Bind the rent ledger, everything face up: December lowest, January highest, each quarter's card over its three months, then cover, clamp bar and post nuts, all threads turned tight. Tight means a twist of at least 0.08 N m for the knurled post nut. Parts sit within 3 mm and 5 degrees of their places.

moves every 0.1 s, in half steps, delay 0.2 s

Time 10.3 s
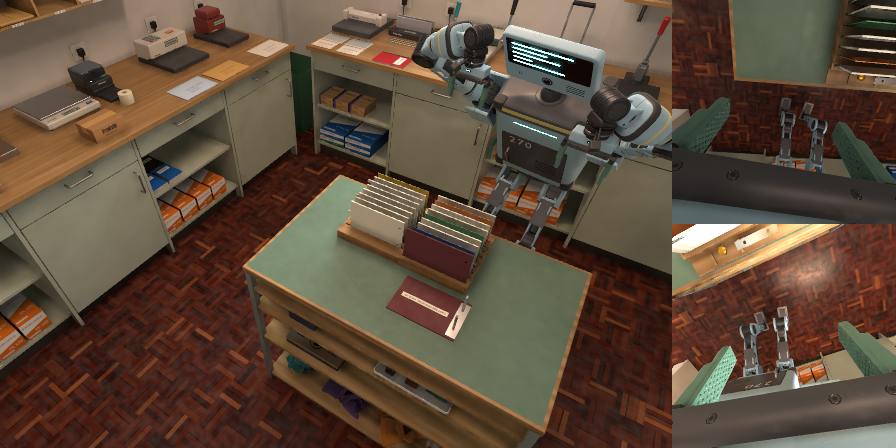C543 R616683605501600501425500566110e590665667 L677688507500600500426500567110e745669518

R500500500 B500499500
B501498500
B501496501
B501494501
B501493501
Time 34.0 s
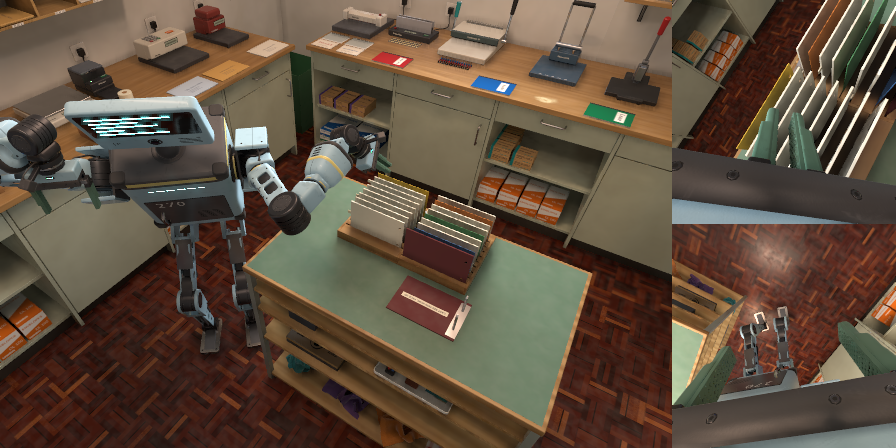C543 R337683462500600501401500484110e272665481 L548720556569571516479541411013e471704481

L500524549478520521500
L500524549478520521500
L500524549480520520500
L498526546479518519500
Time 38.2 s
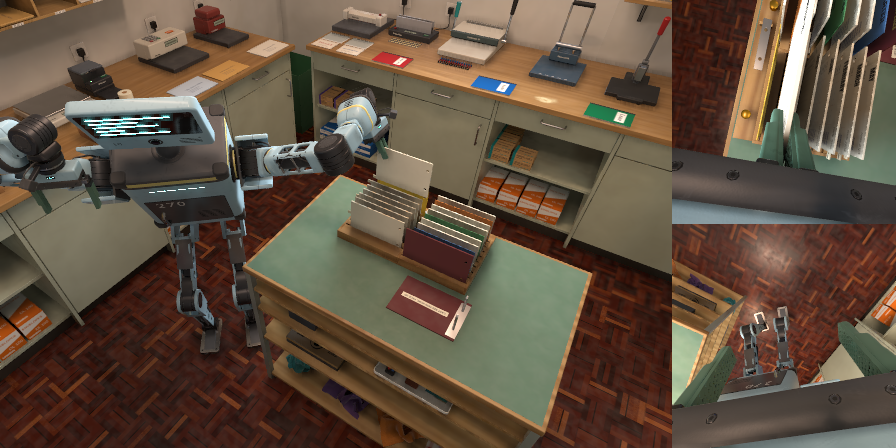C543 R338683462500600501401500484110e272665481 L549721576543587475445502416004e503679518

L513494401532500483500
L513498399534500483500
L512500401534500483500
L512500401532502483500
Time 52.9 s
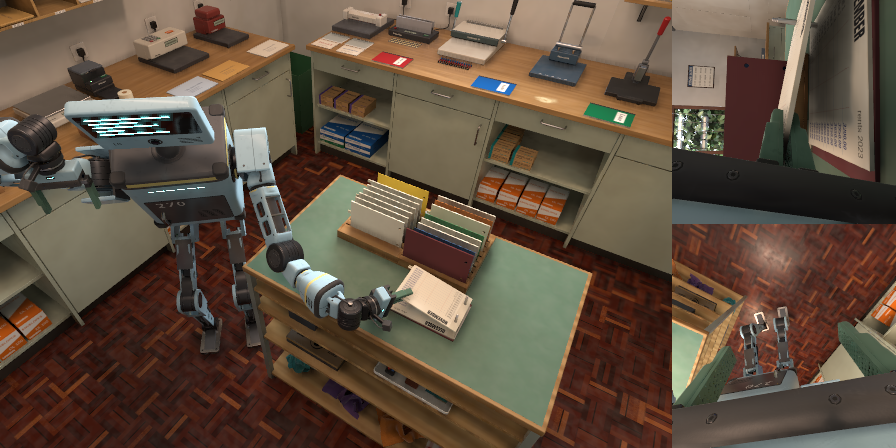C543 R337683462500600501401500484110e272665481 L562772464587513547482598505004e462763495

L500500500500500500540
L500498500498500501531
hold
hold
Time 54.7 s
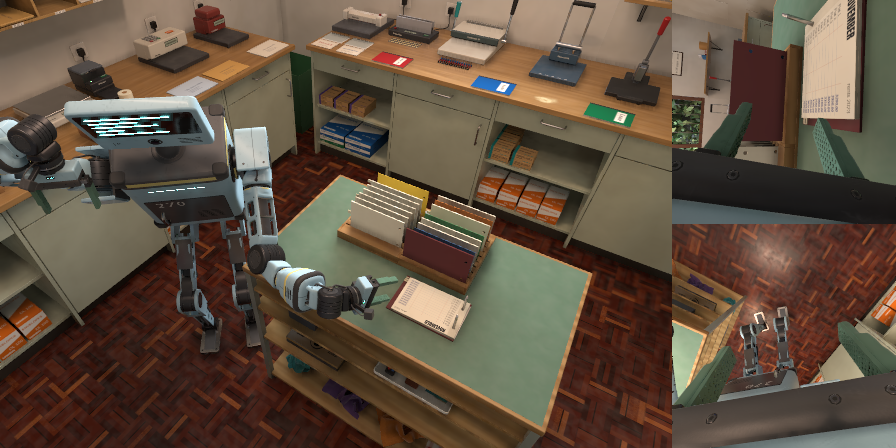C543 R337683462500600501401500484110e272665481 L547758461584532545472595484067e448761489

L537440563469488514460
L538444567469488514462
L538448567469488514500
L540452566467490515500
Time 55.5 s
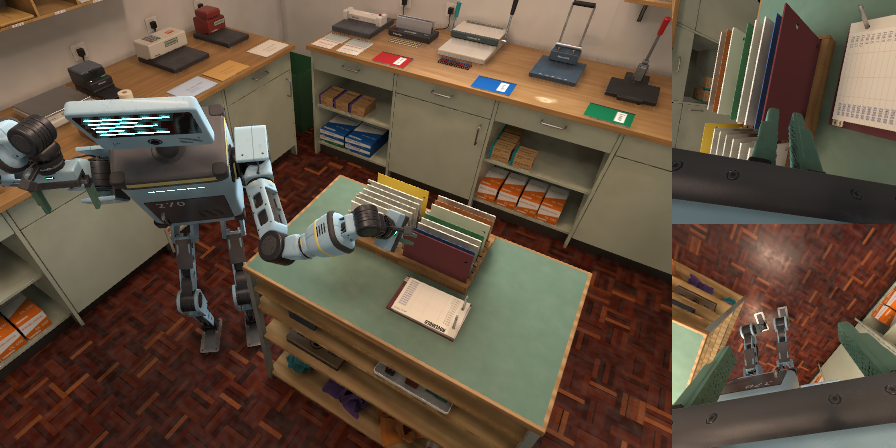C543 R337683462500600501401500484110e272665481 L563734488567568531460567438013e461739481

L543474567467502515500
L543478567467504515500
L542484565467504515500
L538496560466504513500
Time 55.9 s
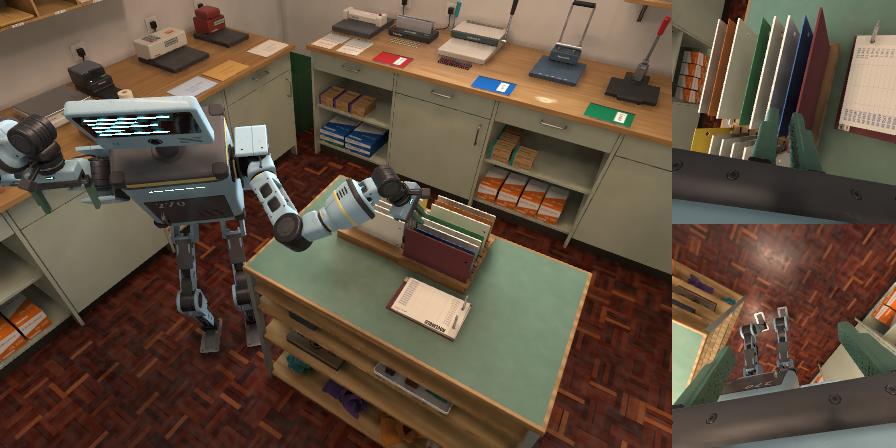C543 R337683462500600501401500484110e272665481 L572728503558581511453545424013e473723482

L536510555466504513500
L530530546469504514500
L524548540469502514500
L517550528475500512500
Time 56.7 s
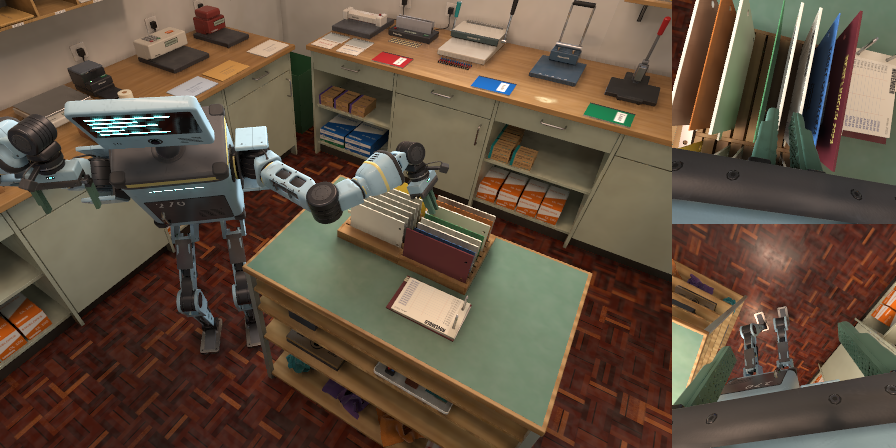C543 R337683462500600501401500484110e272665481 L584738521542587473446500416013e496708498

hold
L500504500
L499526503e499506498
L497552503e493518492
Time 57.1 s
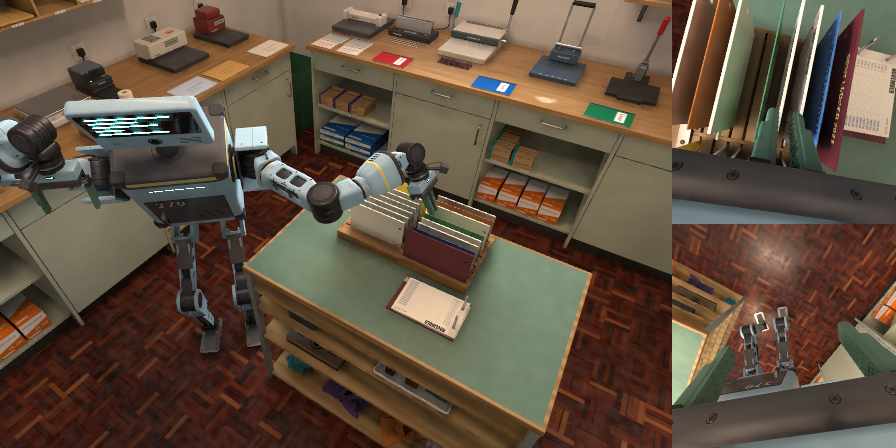C543 R337683462500600501401500484110e272665481 L584738521542587473446500416013e496708498

L497572503
L498580501500502500500
L501568502
L500548500
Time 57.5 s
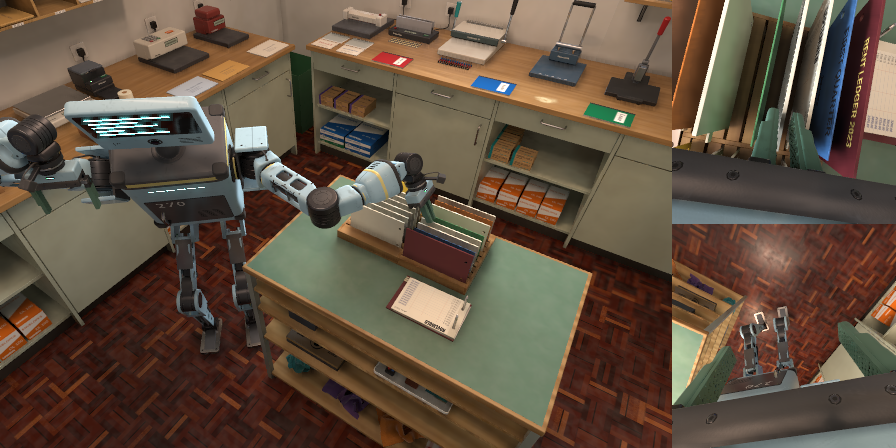C543 R337683462500600501401500484110e272665481 L583750521542587473446500416013e495712497

L500524500
L500508500
hold
L500500500500500500487
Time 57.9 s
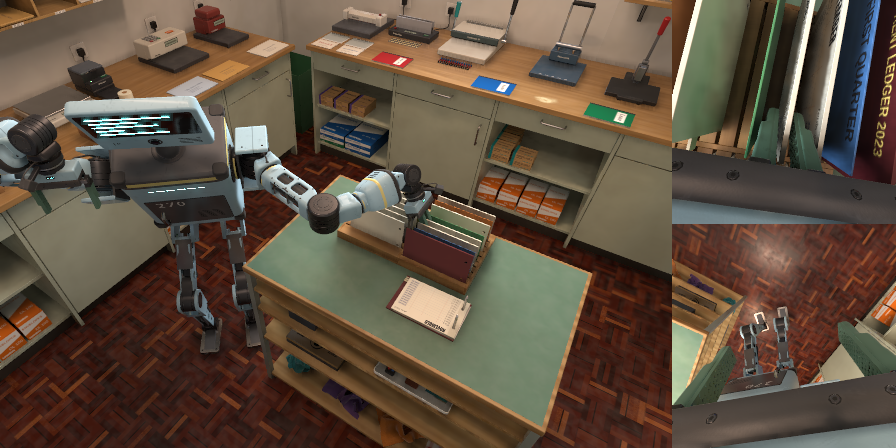C543 R337683462500600501401500484110e272665481 L583759522542587473445500416013e495718497

hold
hold
hold
hold
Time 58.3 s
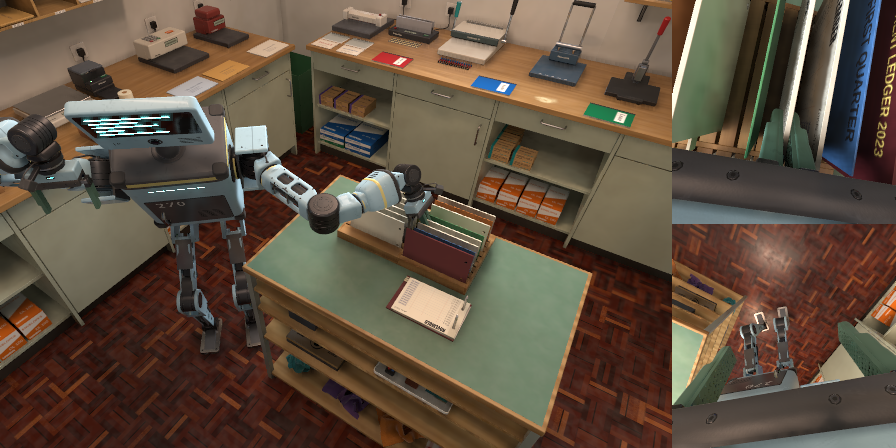C543 R337683462500600501401500484110e272665481 L583759521542587473445500416004e495718497

hold
L500466500
L500430500
L500410500e506452504
L500404500e504448505
L500410500e502456506
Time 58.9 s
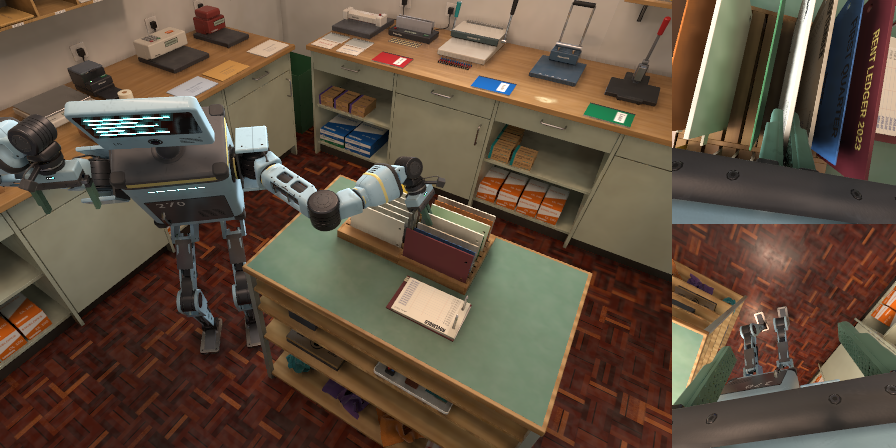C543 R337683462500600501401500484110e272665481 L583750521541587473445500416004e495715497

L500428500e503462507
L500458500
hold
hold
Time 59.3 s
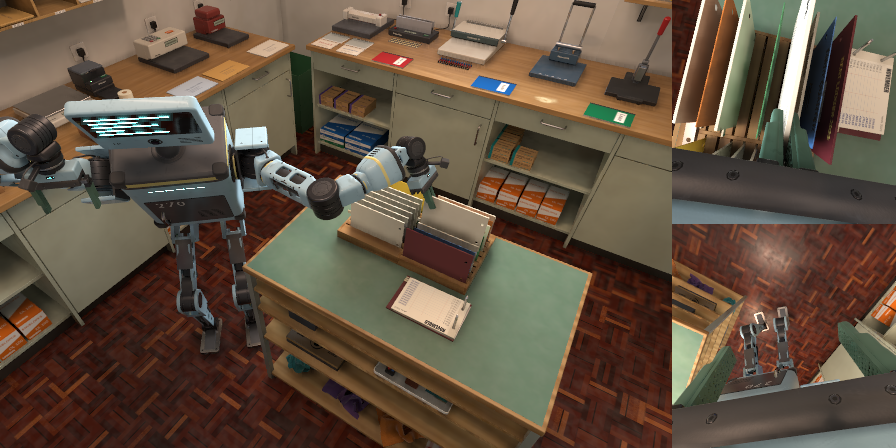C543 R337683462500600501401500484110e272665481 L583732522542587473445500416004e496705499

hold
L495488487510498494500
L489476472522498490500
L485468461529498487500
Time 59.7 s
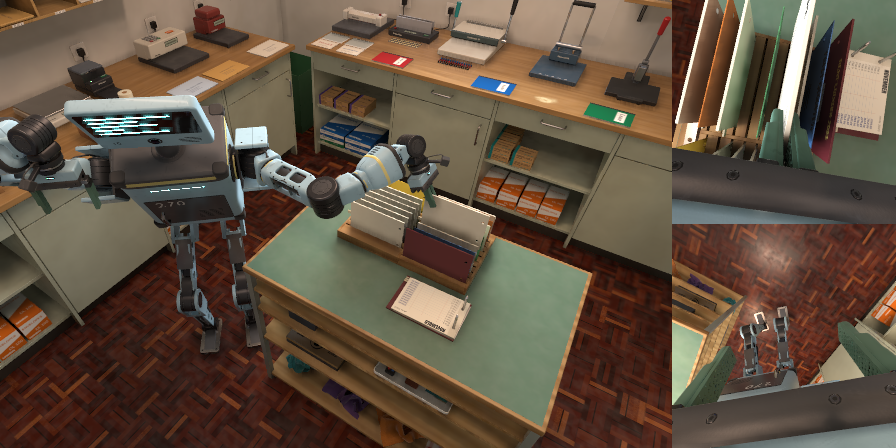C543 R337683462500600501401500484110e272665481 L583732521542587474446501416004e496704499

L484466457530498484500
L484464457532498483500
L484462457533498485500
L484462457533498485500
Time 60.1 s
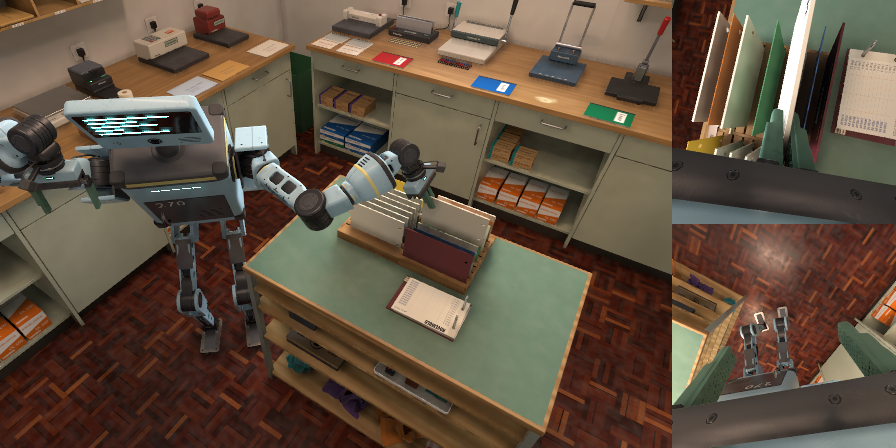C543 R337683462500600501401500484110e272665481 L580725513551586494448525418004e488709491

L483464455533498485500
L481470451532498483500
L480480448530500484500
L478494442530504484500
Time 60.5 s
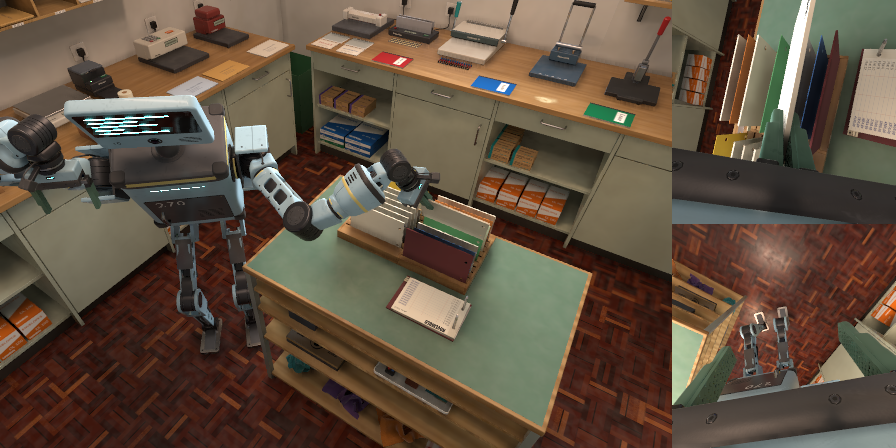C543 R337683462500600501401500484110e272665481 L576717503560578516454550427004e481716486

L475508435533506485500
L475526428533510485500
L473538425531512486500e454560492
L474548426530512484500
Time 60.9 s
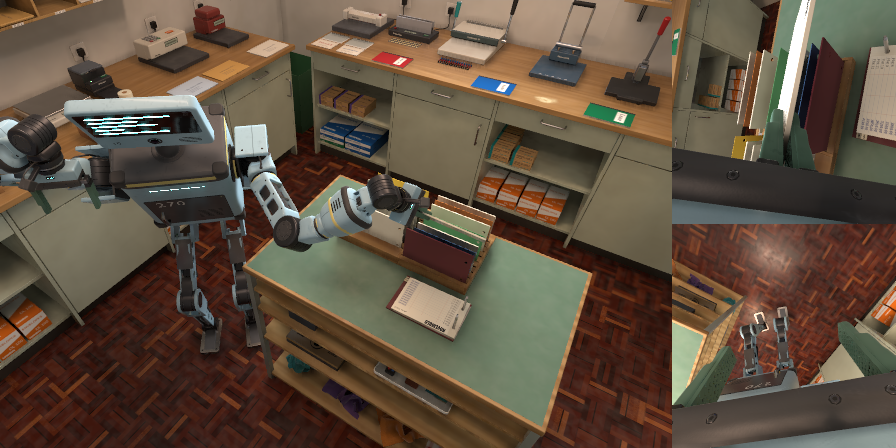C543 R337683462500600501401500484110e272665481 L571717490569565531459571443004e473725483

L474556431530510484500
L480564441531510486500
L483570451531508486500
L488574464530506484500
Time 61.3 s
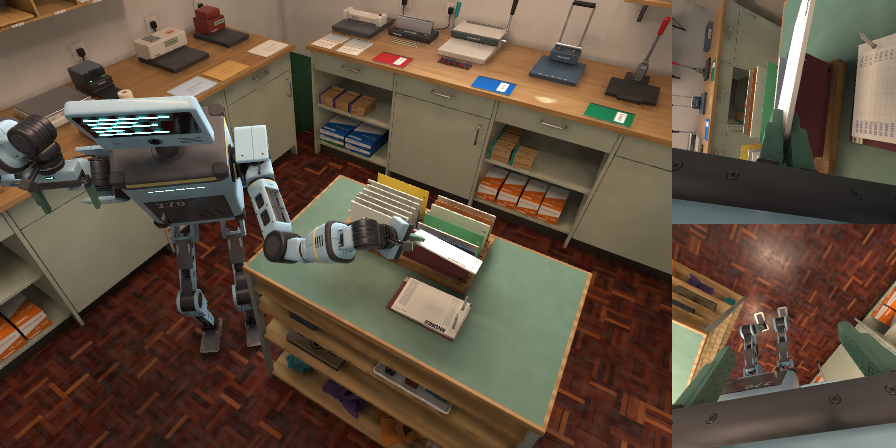C543 R337683462500600501401500484110e272665481 L565728474579548538464586465004e464740483

L489578472530506484500
L491582478532504483500
L493580481530504484500
L497564486523502487500
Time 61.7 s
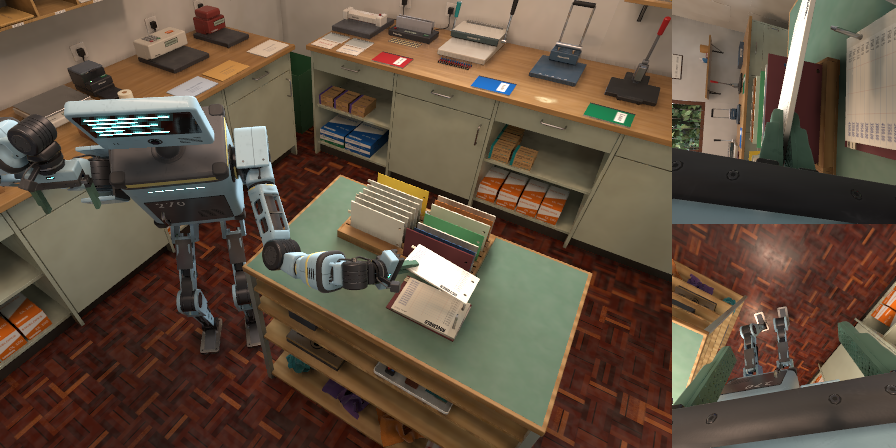C543 R337683462500600501401500484110e272665481 L563745467585529544474596488004e461754488

L496542491516502492500
L499522496509502496500
L499506498
hold
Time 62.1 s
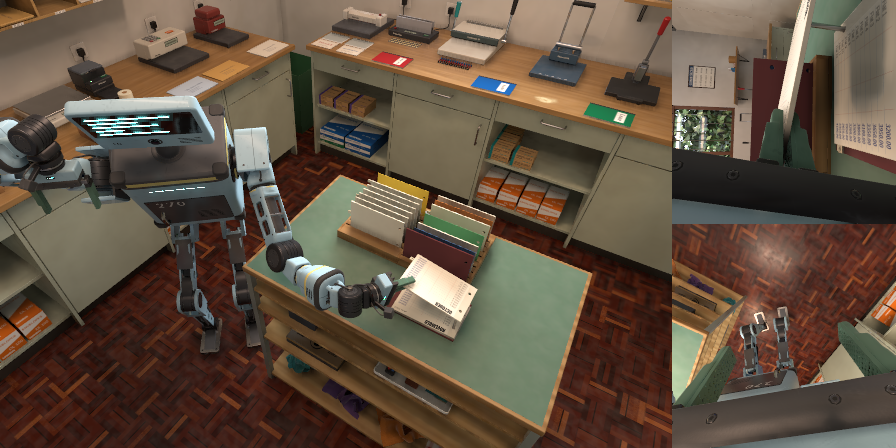C543 R337683462500600501401500484110e272665481 L562757464588514546482598505004e462762494

hold
L496504501499498498500
L493508503
L494516502
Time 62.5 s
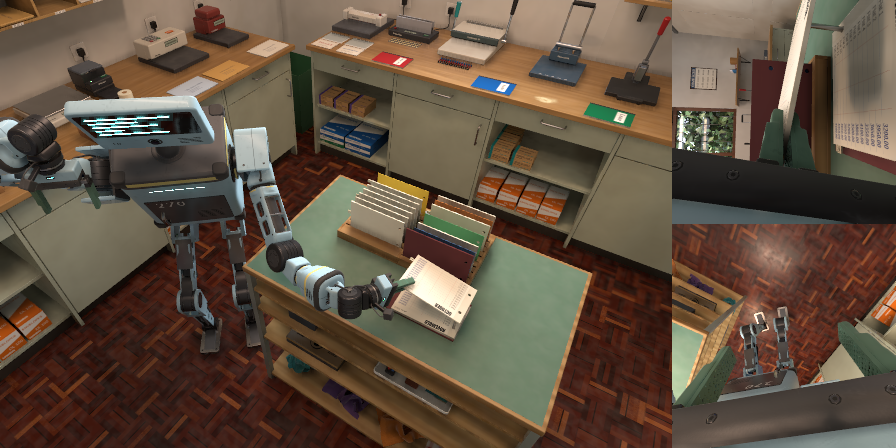C543 R337683462500600501401500484110e272665481 L562758464588514546482598505004e462762495

L498520501499500498500
L500524500
L501526502
L501536502
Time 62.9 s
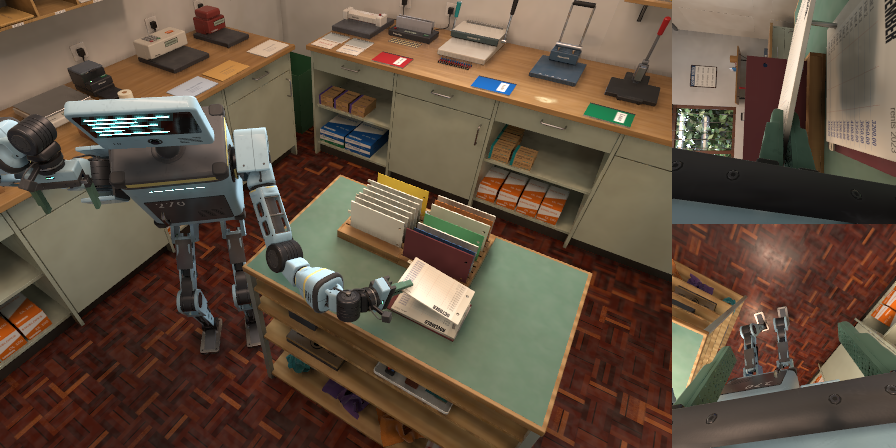C543 R337683462500600501401500484110e272665481 L561761464588513546483598505004e461764495

L500544500
L500544500
L500536500500500500540
L500520500500500500540
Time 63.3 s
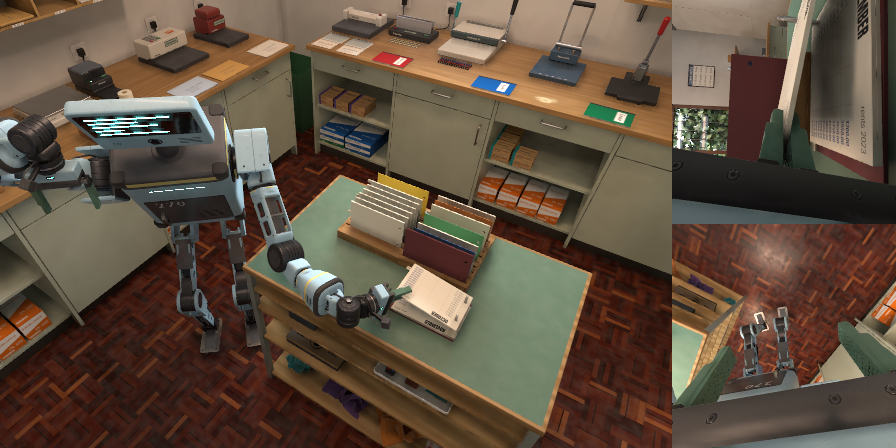C543 R337683462500600501401500484110e272665481 L561770464588513546483598505004e462765497

L500506500500500500540
L500500500500500500531e494498496
hold
hold
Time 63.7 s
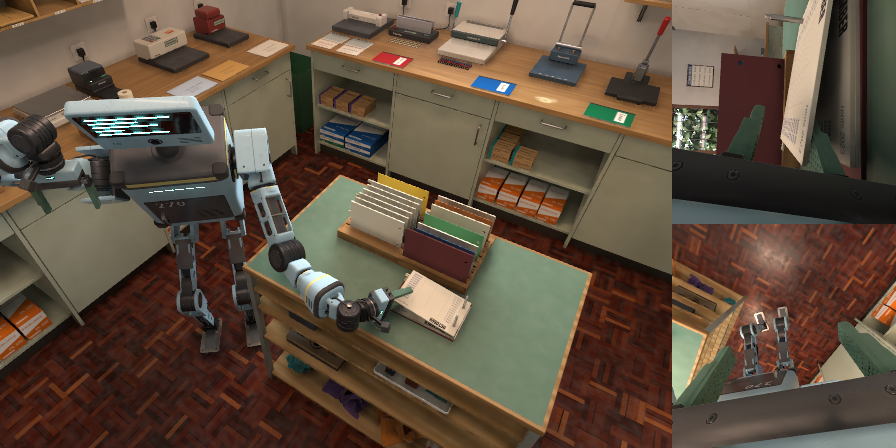C543 R337683462500600501401500484110e272665481 L561774464588513547483598505049e463766498

hold
hold
hold
hold
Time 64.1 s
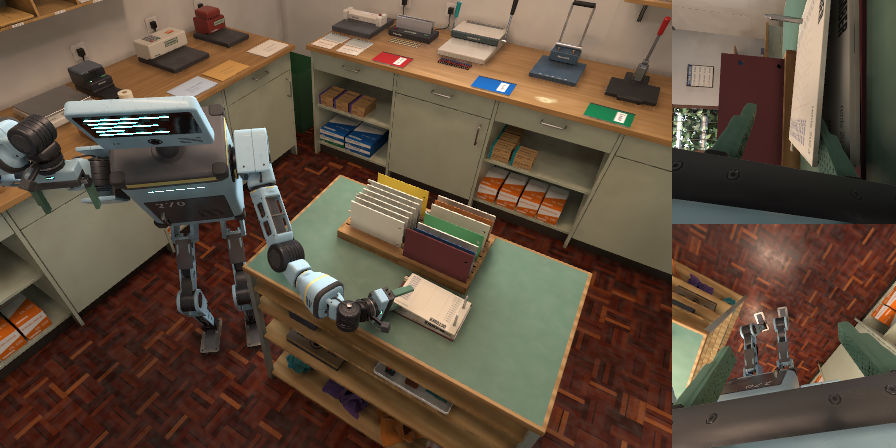C543 R337683462500600501401500484110e272665481 L561774464588513546483598505058e462765497

hold
L468500484
L436500467
L416500455
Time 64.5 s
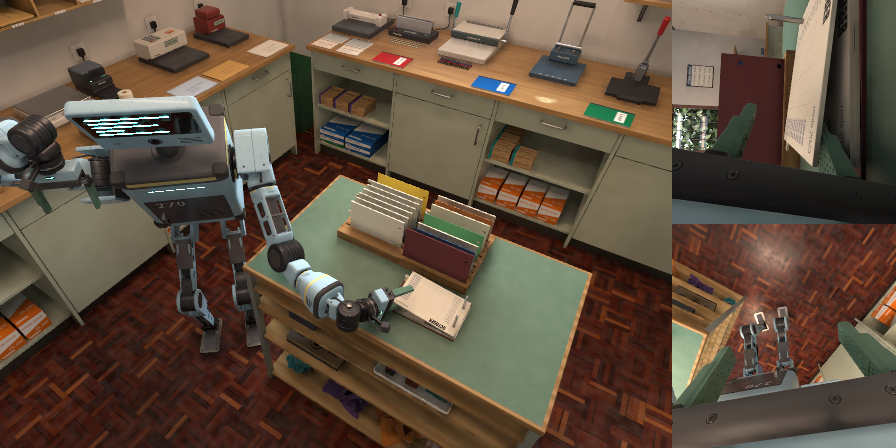C543 R337683462500600501401500484110e272665481 L561774464588513546483598505058e462765497

L422490457498500501500
L448466475491498504500
L479436495484498508500
L500414511479496512500e476474475
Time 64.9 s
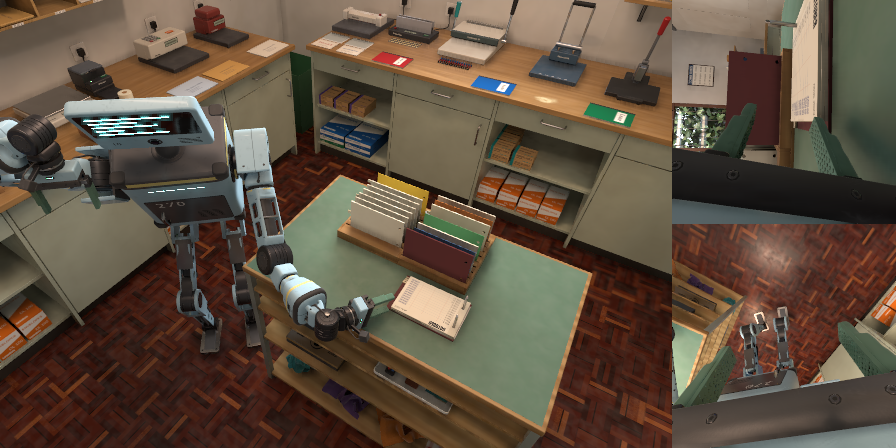C543 R337683462500600501401500484110e272665481 L544772455588514546482598503058e453766494

L509404518475496514460
L518404531471494513460
L526412546469492514460
L536426561469490514472
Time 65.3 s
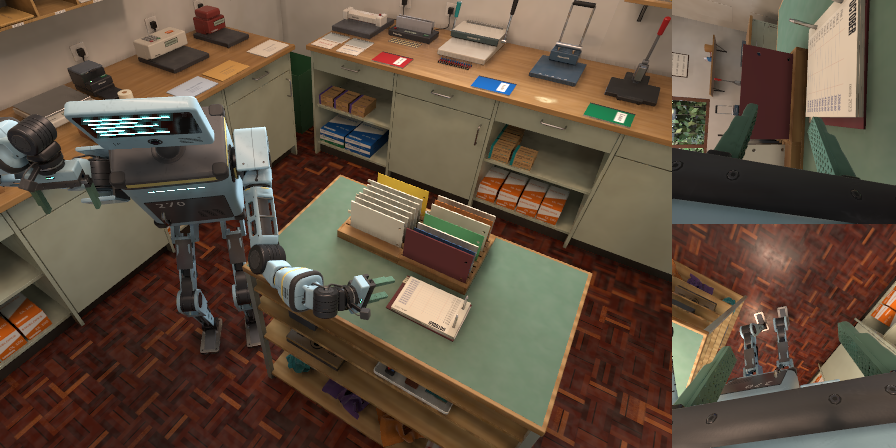C543 R337683462500600501401500484110e272665481 L544753458584530544473595486048e448760489

L542438572468488512500
L547448578468488512500
L549454584470488511500
L550458586471488513500
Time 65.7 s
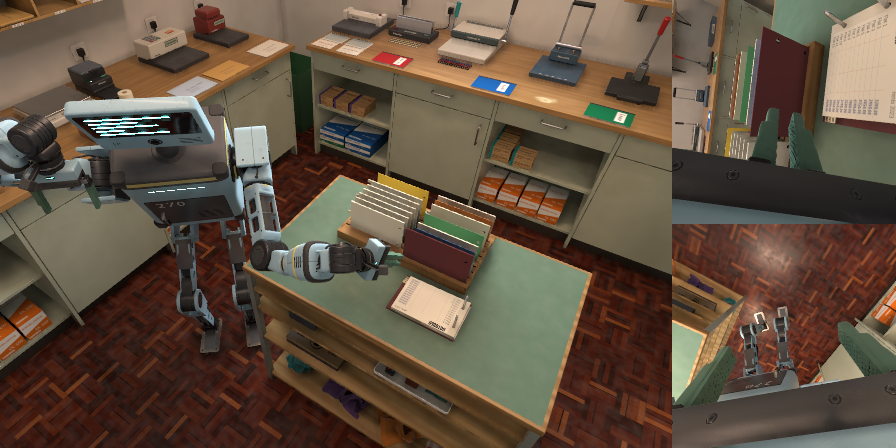C543 R337683462500600501401500484110e272665481 L552738472577549541466586461013e452751484

L552462585471490513500
L552466585469492514500e554436496
L552472585469494514500
L552476587469498514500
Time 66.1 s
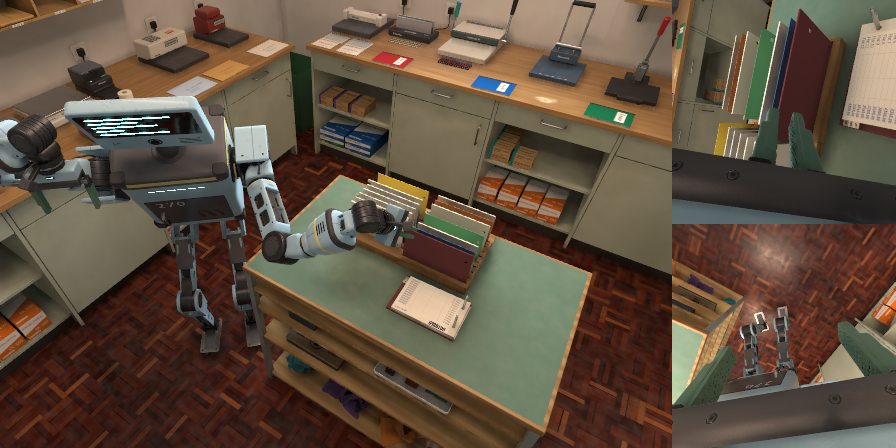C543 R337683462500600501401500484110e272665481 L563729490568565534462571441013e463740482

L554480586469500514500
L554484586468502512500
L554488586468504512500
L554490586468506512500
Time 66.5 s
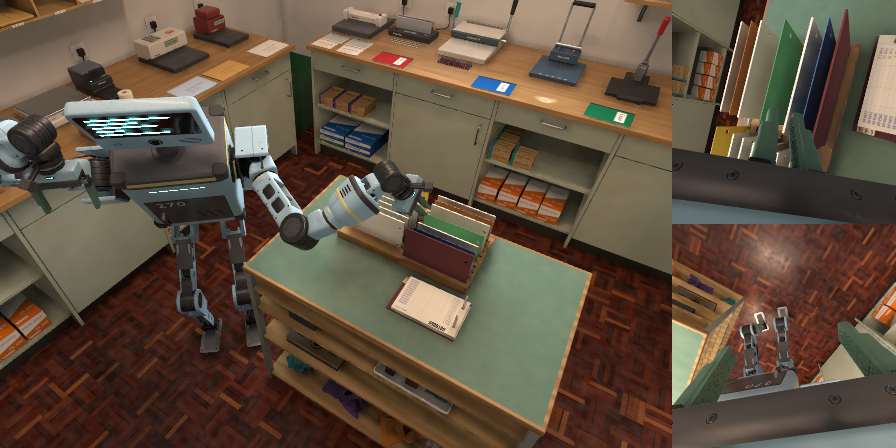C543 R337683462500600501401500484110e272665481 L575724509560578517456550425013e477725485

L554494586469508514500
L554506586469508514500
L553520583468506512500
L547546572470502511500e559470582
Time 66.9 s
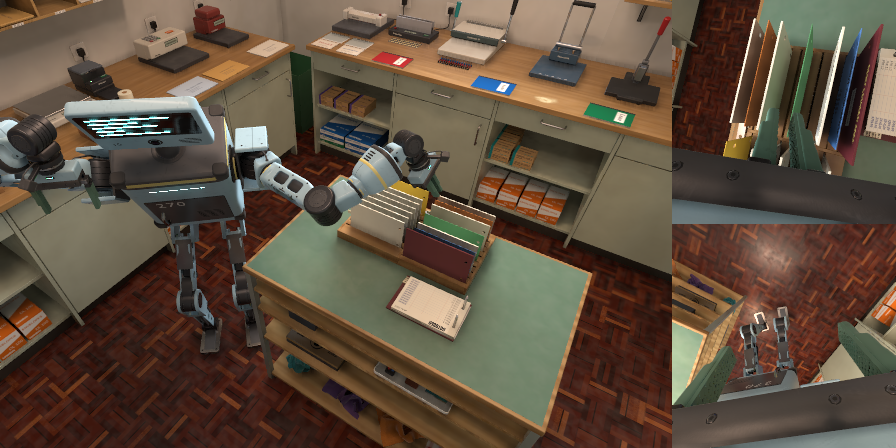C543 R337683462500600501401500484110e272665481 L586722525553585498450529419013e495710497

L537566559475500512500e547490572
L526564539482500509500e530504551
L516550526489500504500
L507528512
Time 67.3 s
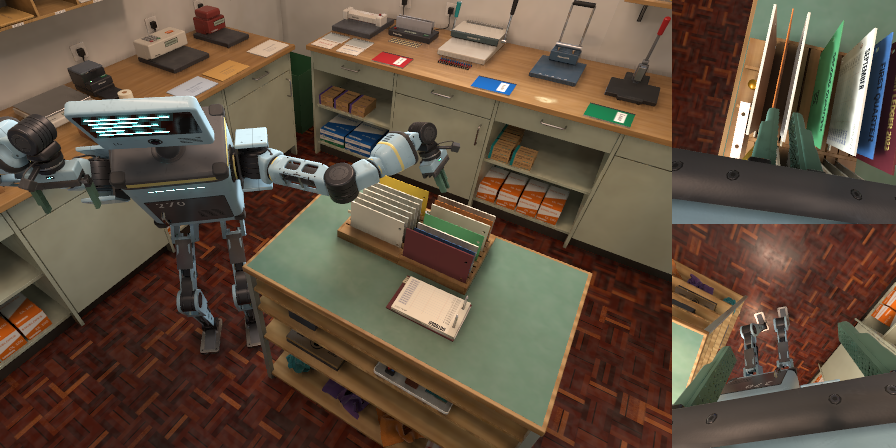C543 R337683462500600501401500484110e272665481 L597733543543587476446504416013e508703515

hold
hold
hold
L505526496
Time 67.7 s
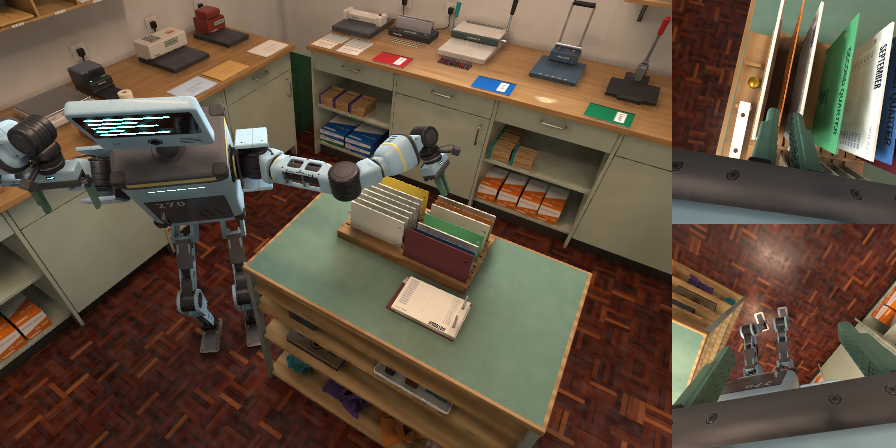C543 R337683462500600501401500484110e272665481 L598738545542586473445500416013e511705520

L509552495501500502500
L507572495
L504578499
L500568500
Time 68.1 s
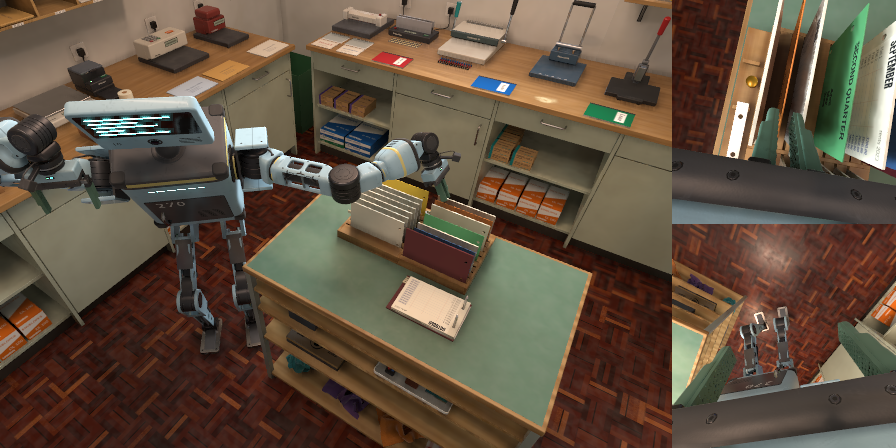C543 R337683462500600501401500484110e272665481 L599746544542587473445500416013e511707519

L498548501
L498526501
hold
hold
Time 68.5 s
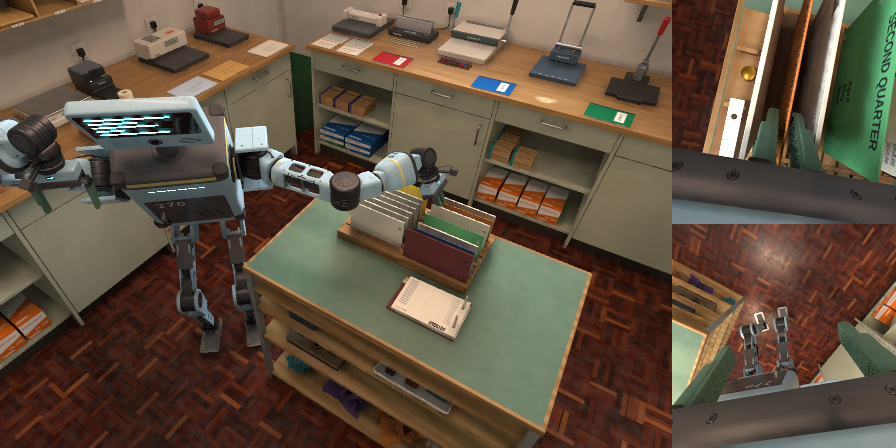C543 R337683462500600501401500484110e272665481 L599759544542587473446500416013e511714519

L500498500500500500487
hold
hold
hold
hold
